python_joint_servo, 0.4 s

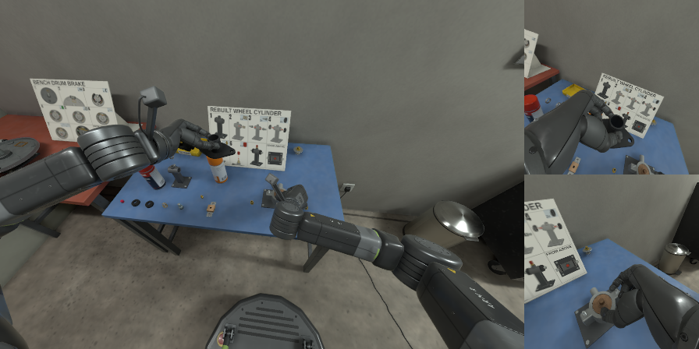R joints 56 20 -78 108 -3 -98 141, 522 -17 80, 51 39 -77, 61 -79 0, 22, tips 15 21 124, 15 73 125, 6 43 74, -10 40 66, -21 39 59. L joints 73 68 -55 135 42 -69 121, 509 193 315, 44 -63 -64, -82 -57 0, 15, tips 16 -25 124, 15 -65 125, 6 -45 63, -10 -42 56, -22 -42 51. Torso joints 180. Base. Head 7 40. Camera 160 12 613, 64 9 -77, 12 -99 -2
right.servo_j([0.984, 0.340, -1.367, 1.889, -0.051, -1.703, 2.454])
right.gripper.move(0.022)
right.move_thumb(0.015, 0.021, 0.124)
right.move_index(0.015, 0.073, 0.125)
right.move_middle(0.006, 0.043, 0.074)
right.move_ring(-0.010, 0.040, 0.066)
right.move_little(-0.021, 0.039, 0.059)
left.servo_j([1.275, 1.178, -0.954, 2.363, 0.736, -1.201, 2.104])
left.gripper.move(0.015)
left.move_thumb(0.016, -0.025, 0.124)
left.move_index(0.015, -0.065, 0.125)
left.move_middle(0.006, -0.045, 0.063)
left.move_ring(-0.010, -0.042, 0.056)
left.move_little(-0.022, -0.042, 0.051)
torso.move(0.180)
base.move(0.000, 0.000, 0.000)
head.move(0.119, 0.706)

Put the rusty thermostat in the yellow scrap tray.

right.servo_j([0.971, 0.306, -1.373, 1.795, -0.071, -1.639, 2.463])
right.gripper.move(0.014)
right.move_thumb(0.015, 0.025, 0.124)
right.move_index(0.015, 0.067, 0.125)
right.move_middle(0.006, 0.044, 0.074)
right.move_ring(-0.010, 0.040, 0.065)
left.gripper.move(0.000)
left.move_thumb(0.019, -0.053, 0.115)
left.move_index(0.020, -0.039, 0.115)
left.move_middle(0.006, -0.044, 0.064)
left.move_ring(-0.011, -0.043, 0.055)
head.move(0.116, 0.707)
